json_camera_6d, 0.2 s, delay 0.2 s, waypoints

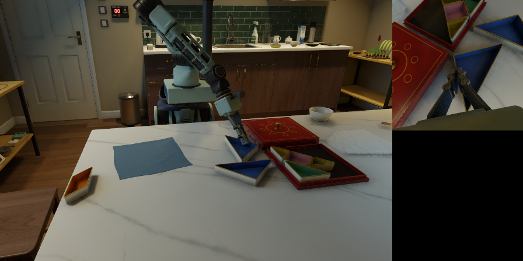R 191 36 1033, 42 91 1, -56 27 -78, 2. Base. Camera 477, 0 -92 -40
{"arm": {"position": [0.191, 0.036, 1.033], "rotation": [0.715, -0.323, -0.621, -0.559, 0.269, -0.784], "gripper": 0.002}, "base": [0.000, 0.000, 0.000]}

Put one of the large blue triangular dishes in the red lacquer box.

{"arm": {"position": [0.198, -0.008, 1.010], "rotation": [0.709, -0.324, -0.626, -0.560, 0.279, -0.780], "gripper": 0.000}, "base": [0.000, -0.001, 0.000]}
